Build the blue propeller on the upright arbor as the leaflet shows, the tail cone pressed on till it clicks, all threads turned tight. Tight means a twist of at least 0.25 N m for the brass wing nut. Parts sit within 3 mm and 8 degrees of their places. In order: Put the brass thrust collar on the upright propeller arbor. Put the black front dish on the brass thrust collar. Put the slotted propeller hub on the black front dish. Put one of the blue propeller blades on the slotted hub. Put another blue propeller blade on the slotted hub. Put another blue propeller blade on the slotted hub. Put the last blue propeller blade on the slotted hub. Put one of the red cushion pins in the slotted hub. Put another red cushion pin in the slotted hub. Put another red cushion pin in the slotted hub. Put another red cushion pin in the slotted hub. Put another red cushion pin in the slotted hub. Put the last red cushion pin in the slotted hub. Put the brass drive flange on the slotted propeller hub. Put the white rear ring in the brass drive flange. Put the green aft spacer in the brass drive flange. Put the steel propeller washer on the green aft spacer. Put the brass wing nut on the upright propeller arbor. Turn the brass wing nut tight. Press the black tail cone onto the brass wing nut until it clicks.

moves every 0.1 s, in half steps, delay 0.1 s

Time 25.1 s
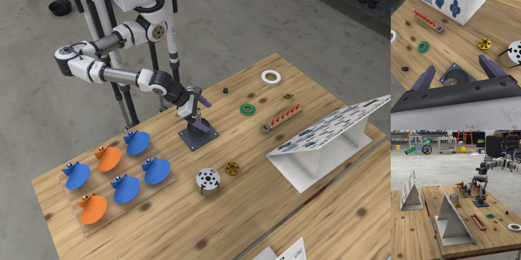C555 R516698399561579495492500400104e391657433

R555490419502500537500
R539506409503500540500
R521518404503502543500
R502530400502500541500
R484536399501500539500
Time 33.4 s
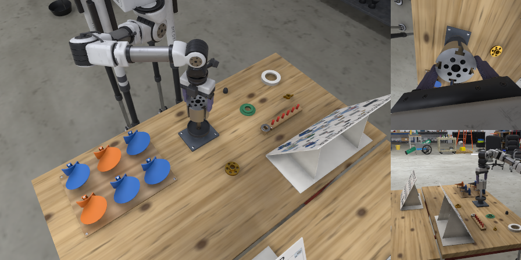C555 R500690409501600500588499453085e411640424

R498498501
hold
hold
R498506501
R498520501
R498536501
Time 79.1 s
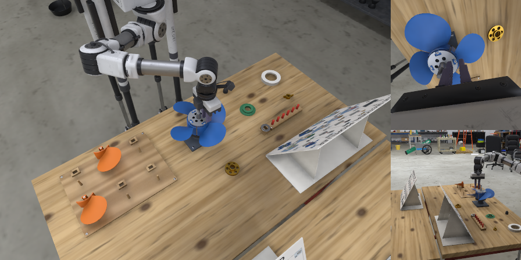C555 R513697404501600499541499409016e423641418

R597504523503578501500
R600514526500582500500e597498481
R600522526500584500500e594520480
R600530524502584499500e595518486
R597534523502582499500e598508496
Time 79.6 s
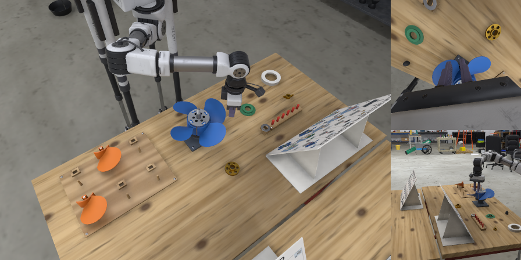C555 R537700409500600500476500403019e449641414

R597536523500580500500
R595538524500578500500
R595542524499578498500
R592546523499578498500
R590548522500574500500
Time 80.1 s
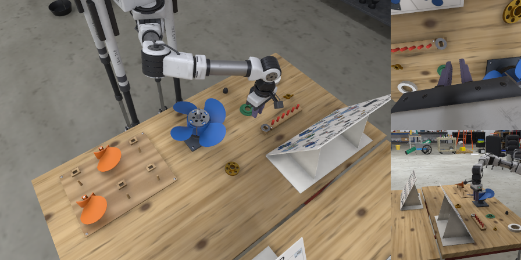C555 R562711416500600500417500444019e475643416

R579548518500564500500
R564548514499554498500
R541540507499536498500
R522528505499520498500
R510514502
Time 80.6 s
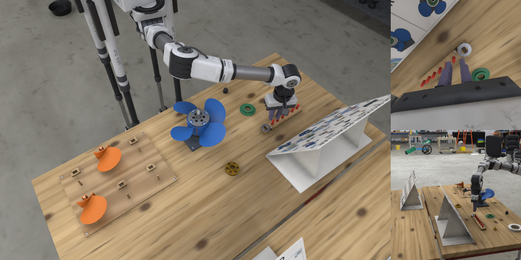C555 R579722419500600500401500488019e490650421

R503504501500502500500
hold
hold
hold
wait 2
R500508500
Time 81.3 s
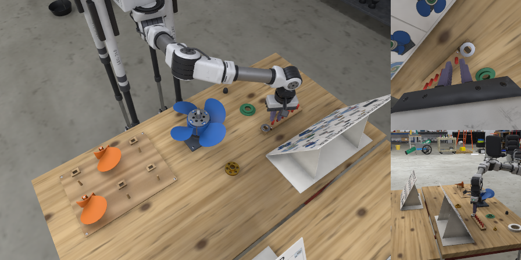C555 R579723420500600500400500490019e490650421

R498518501
R498528501
R500532500
R500522500
R500508500
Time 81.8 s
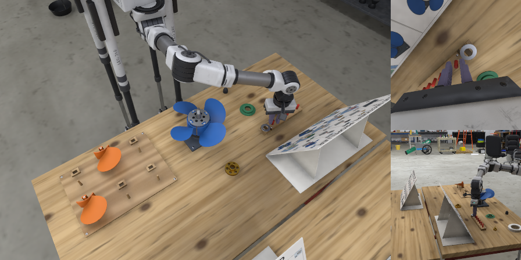C555 R579730420500600500400500490019e491653420

hold
R500500500500500500481
hold
hold
hold
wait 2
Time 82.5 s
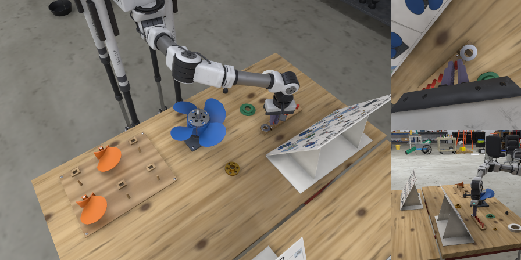C555 R579730420500600500400500490009e491653420

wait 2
R500484500
R500466500
R495450498500502500500
R486440498500506500500
R463436496502518499500
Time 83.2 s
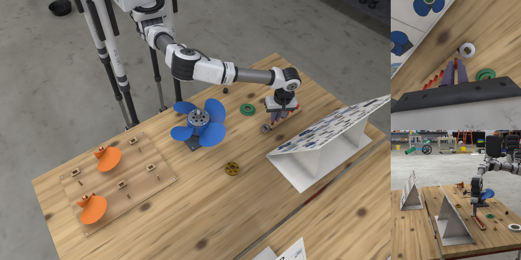C555 R578720419500600500400500493009e489648420

R437434492502530499500
R417436488500540500500e415452485
R408438488501544502500e407470482
R402442489503546501500e402490480
R401444487503548501500e397494484
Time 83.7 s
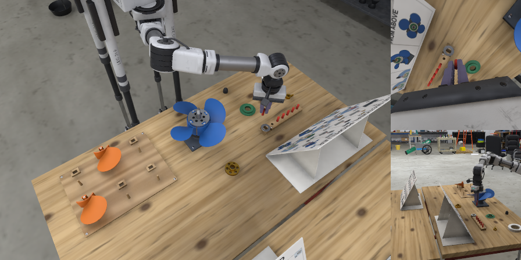C555 R560705417501600500403501523009e466638416

R398448486501548502500e400498490
R398448486501548502500e405498496
R398450486501548502500e401486507
R396452485503550501500e401490511
R394454486503550501500e402502513
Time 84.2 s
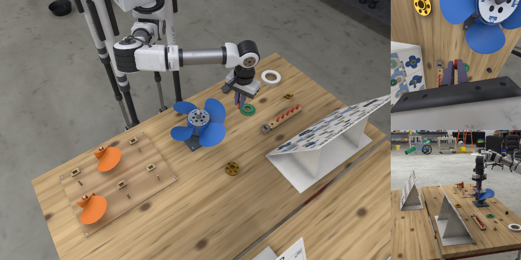C555 R530690413501600499425501566009e439636416

R394456486503550501500e405496523
R394458486501550502500e403482534
R394462486501550502500
R399470488501548502500
R410484487501544502500
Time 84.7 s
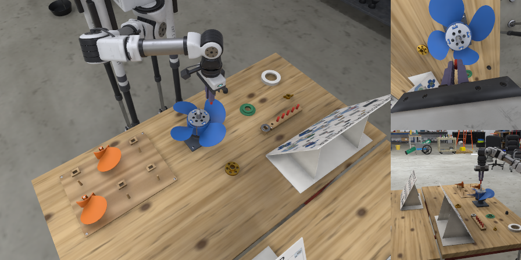C555 R503679410500600500461500592009e414632425

R440506490501530502500
R469532495502516499500
R488564497500506500500
R495584498e490540489
R500574500
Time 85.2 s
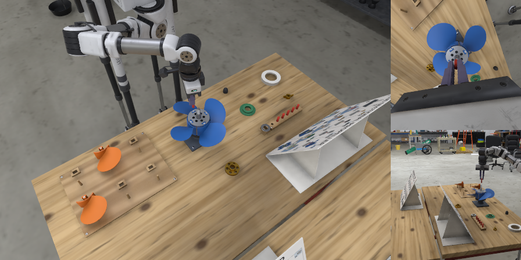C555 R494690408500600500476500597009e406636428

R503550501
R500524500
hold
hold
hold
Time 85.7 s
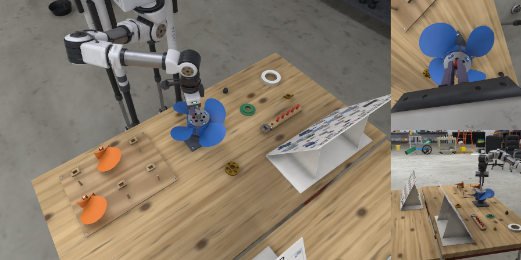C555 R494697408500600500476500597009e405639427

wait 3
R501510502
R502518504500502500500
R503520501
R502518499
R500524500
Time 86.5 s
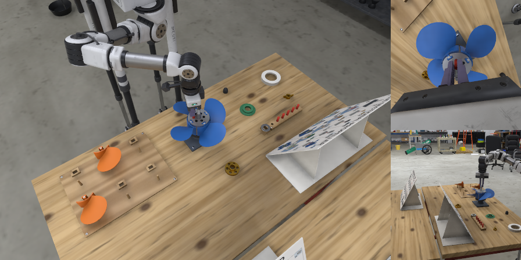C555 R494701409500600500476500597009e405641426

R500532500
R500530500
R500522500
hold
hold
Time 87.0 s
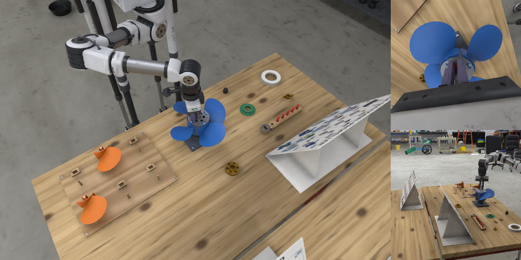C555 R494707409500600500476500597009e405643426

hold
R500502500502500499510
R500502500502500499505
R500502500500500500500
hold
R501504497
hold
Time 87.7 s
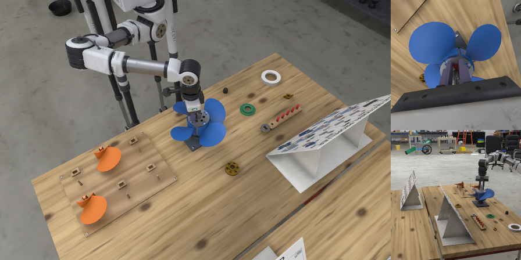C555 R494707409500600500476500597014e405643426

hold
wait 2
R500486500
R500466500
R500434500
R500412500
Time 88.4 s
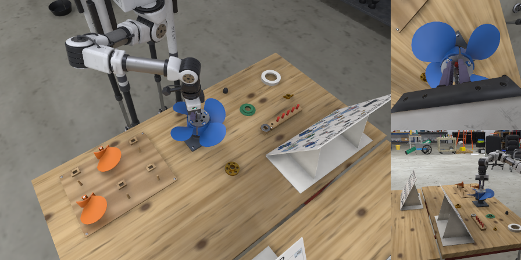C555 R494702409500600500476500597014e405640427

R507418501500498500500e510470506
R520442504500496500500
R550474507500492500500
R579498514500486500505
R601516517501482502500
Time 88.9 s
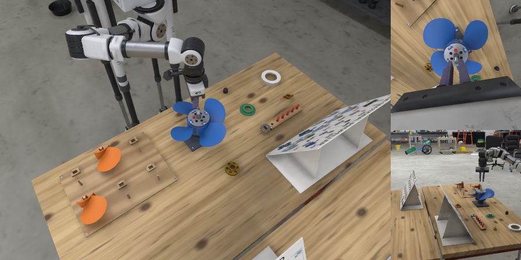C555 R504687410500600500470500596014e415634424

R609524520500482500500
R609530520500482500500e601516461
R607534521500480500500
R606538519499480498500
R606540519499482498500
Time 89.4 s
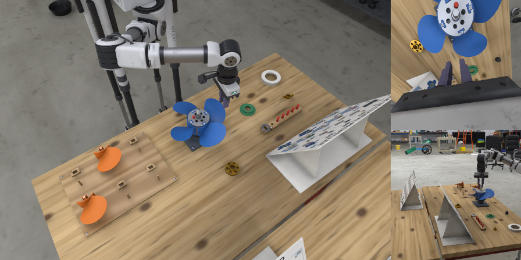C555 R532695415499600500454500589019e442637415

R606542519499482498500
R606544519499482498500
R603546518499482498500
R603548518499482498500
R602550519499482498500
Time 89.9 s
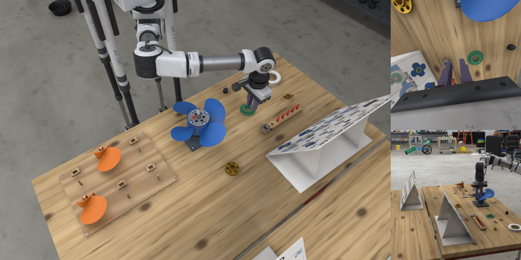C555 R557705420500600500441500581019e470645415

R599554518500482500500
R594558516500484500500
R586558513499486498500
R559550508499490498500
R533538504499494498500
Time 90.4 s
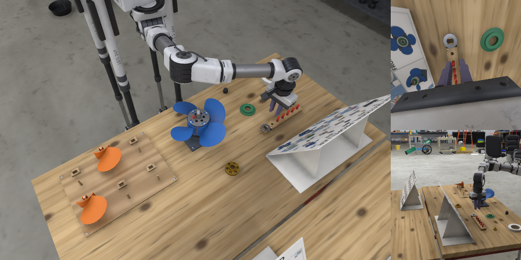C555 R582720424499600501430499571019e493655421

R513522500
hold
hold
hold
hold
hold
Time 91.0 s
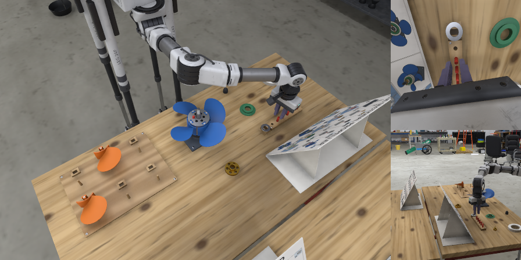C555 R584723425500600500429500570019e494656422

hold
R499508498
R499516498
R500526500
R500532500
R500522500
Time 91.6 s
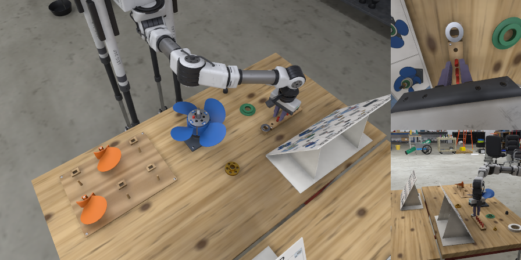C555 R584728424500600500429500570019e495659421

R500508500
hold
R500500500500500500481
hold
hold
hold
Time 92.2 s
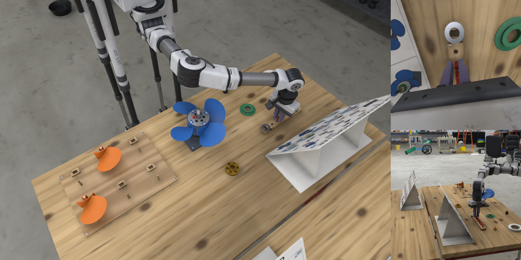C555 R584729424500600500429500570009e495659421

hold
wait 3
R500484500
R497466499
R487444495500498500500e484478494
R470430492500496500500
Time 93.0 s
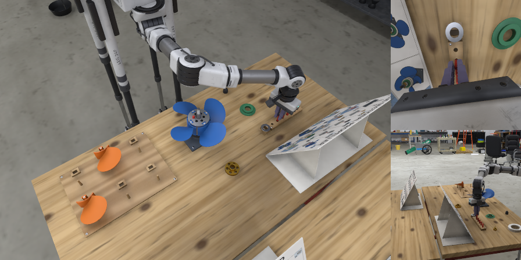C555 R583723424500600500429500570009e493656421

R446424483500492500500
R426430475500490500500
R415440469500490500500
R410448465501490502500
R409456461501488502500
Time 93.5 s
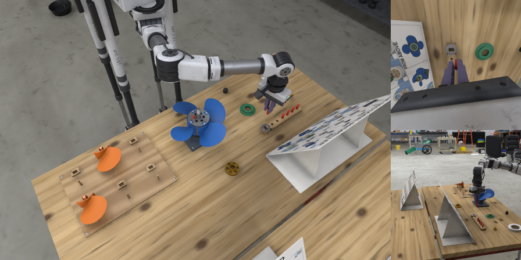C555 R564705417501600500423501564009e474646415

R406460460501488502500
R405464458501488502500
R404468457500488500500
R403472457500488500500e409496499
R401474458501488502500
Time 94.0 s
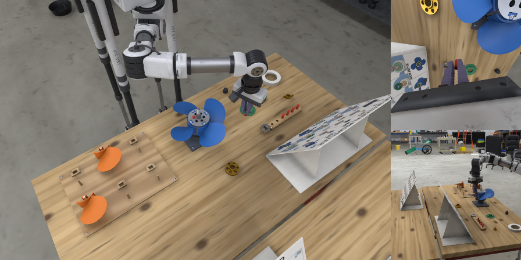C555 R536695405501600500416501554009e449642413

R401478463501488502500
R397482469500488500500
R395488479500488500500
R394496490501488502500
R399506506501488502500
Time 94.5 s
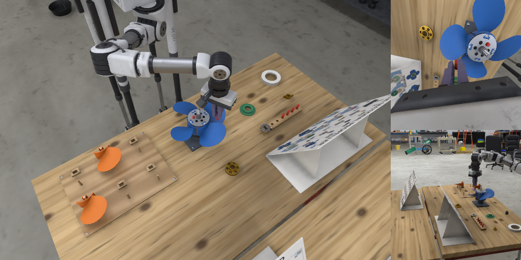C555 R512692399500600500411500545009e423642418

R409518518500490500500
R439524520500494500500
R469524514
R490518507
hold
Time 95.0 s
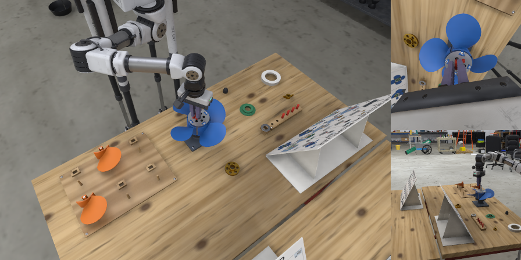C555 R498697403500600500409500541009e409644423

hold
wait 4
R500506500
R500512500
R500514500e500514496
R500516500
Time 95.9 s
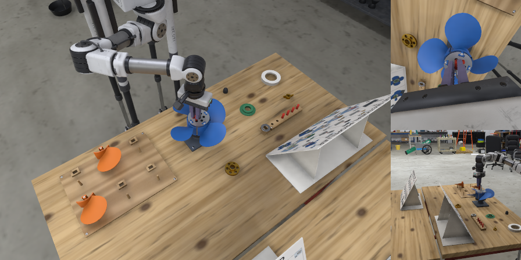C555 R498699403500600500409500541009e409646423

R500524500
R500532500
R500530500
R500522500
R500512500
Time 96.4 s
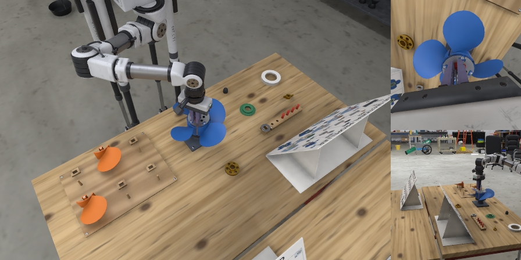C555 R498705403500600500409500541009e409649422

hold
hold
hold
R500498500500498500510
R500498500500498500505
R500500500
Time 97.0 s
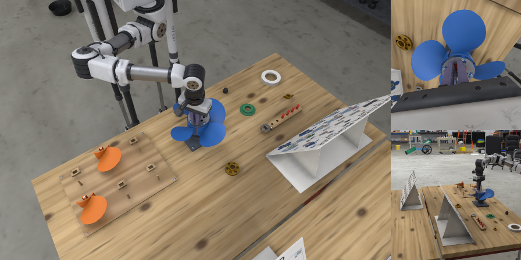C555 R498706403500600500408500540009e409650422

hold
hold
hold
hold
hold
R500486500
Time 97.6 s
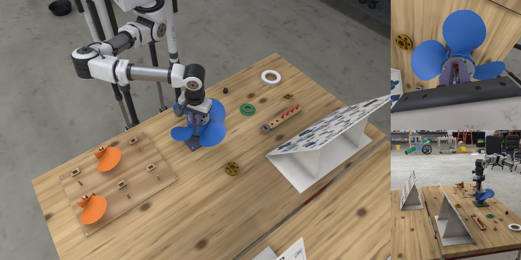C555 R498706403500600500408500540014e409650422

R503472496
R515468484
R532474469500498500500
R558480455500492500500
R581486451500490500500
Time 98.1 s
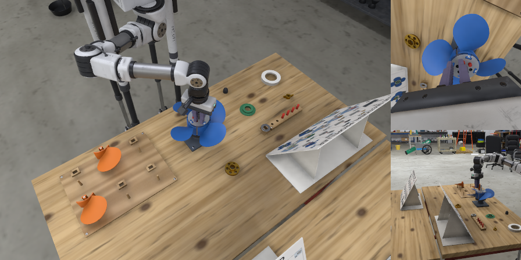C555 R507699396500600500407500537014e417646419

R598494463500488500500
R605500484498486501505
R607506507498484501500
R607510525500484500500
R603512540499482498500e592514490
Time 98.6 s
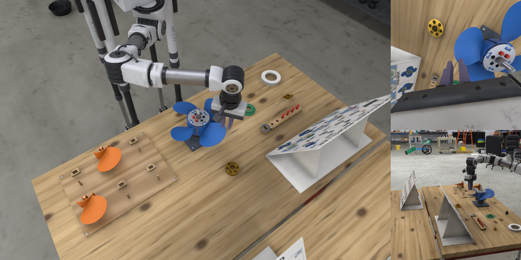C555 R534700396499600501403499524019e443647412

R598514549499484498500
R593518556499484498500
R592520559499484498500
R590522559500484500500
R590524559500486500500
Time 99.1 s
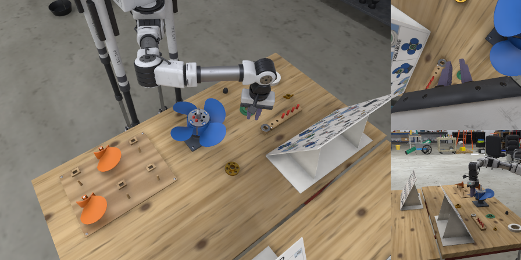C555 R559705411499600501400499509019e466650413

R587528558499486498500
R588530556499484498500
R589534553500484500500
R589538549500486500500
R584546542499486498500
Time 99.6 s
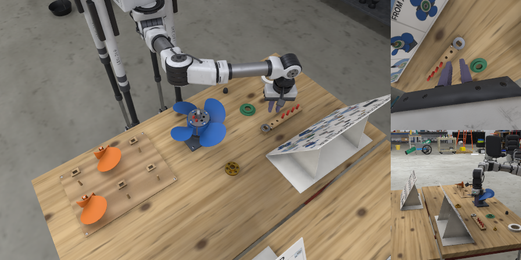C555 R582714425499600500400499496019e490655420

R574552531499488498500
R551548518499492498500
R526538508
R507520501
hold
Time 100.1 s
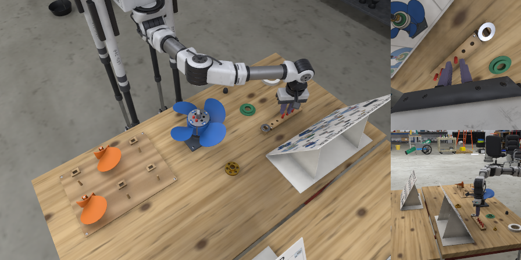C555 R592723429500600500400500491019e501661425

hold
R500500500
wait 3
R502508499
R502516499
R500526500
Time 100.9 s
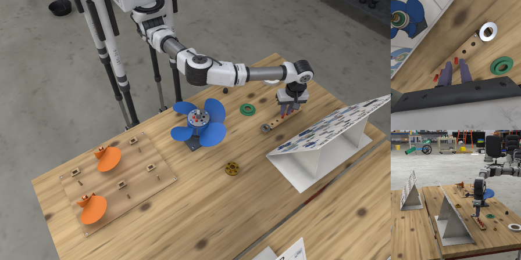C555 R592726429500600500400500491019e501662425

R500530500
R499522498
hold
R500500500
R501500502500498500481
hold
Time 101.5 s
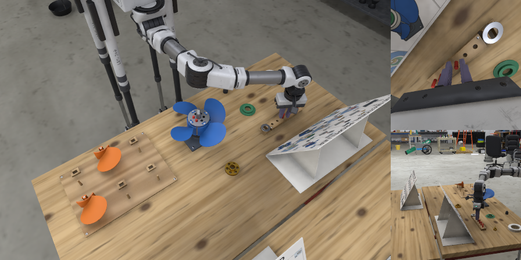C555 R592729429500600500400500491019e501664425

R500500500
hold
hold
hold
R500484500
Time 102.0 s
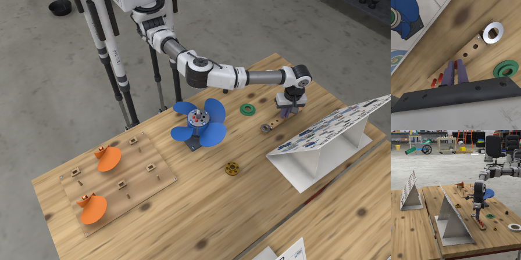C555 R592729429500600500401500490009e501664425

R497468499
R487444495500498500500
R470428492500496500500
R447424485501490502500
R428430479501486502500
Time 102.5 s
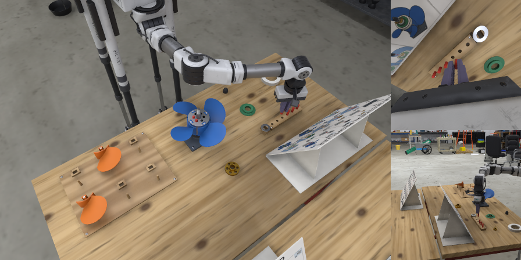C555 R585715427500600500401500486009e495656422

R416440476500486500500e417474464
R408448474500484500500
R406454474501482502500
R403460473501482502500
R400464472501482502500
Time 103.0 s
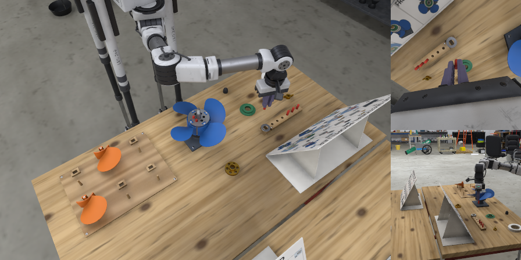C555 R559700419500600499405500470009e471649414

R398466471501482502500
R399470472501482502500
R399474472500482500500
R398478471500482500500
R395482470501482502500
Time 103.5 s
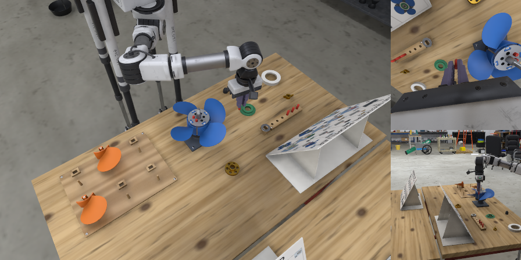C555 R535693413501600499410500456009e445646412

R395488470501482502500e403512510
R398494471501482502500
R400506472500482500500
R410516474500484500500
R439524482500488500500
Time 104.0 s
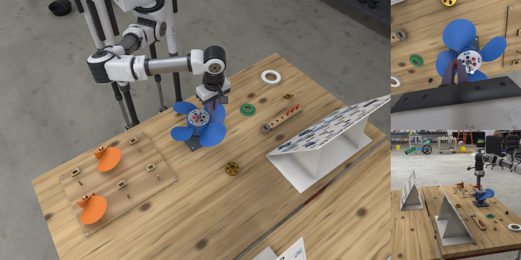C555 R506694404500600500419500441009e420650417

R470526492501494502500
R490518498
hold
hold
hold
hold
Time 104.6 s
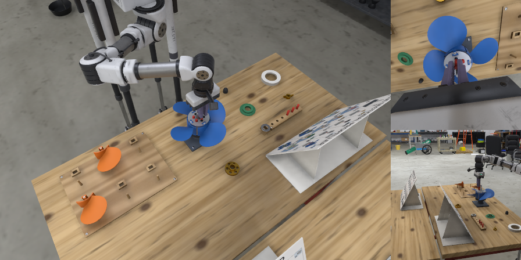C555 R504697404500600500420500440009e416652418

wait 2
R500508500
R500514500
R500518500
R500518500
R500524500
R499532498
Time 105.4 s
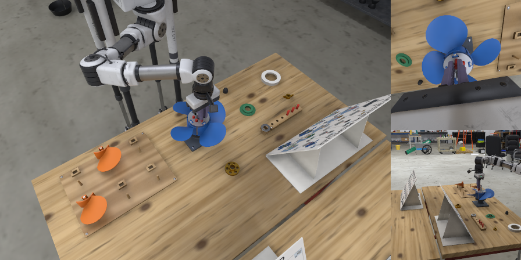C555 R504701404500600500420500440009e416654418

R499530498
R500522500
hold
R499504498
hold
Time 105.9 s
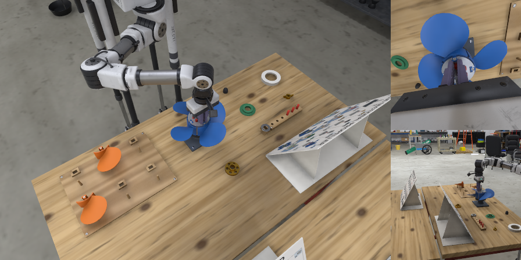C555 R504706404500600500420500440009e415657417

hold
R499500498500500500510
R500500500500500500505
hold
R500500500
hold
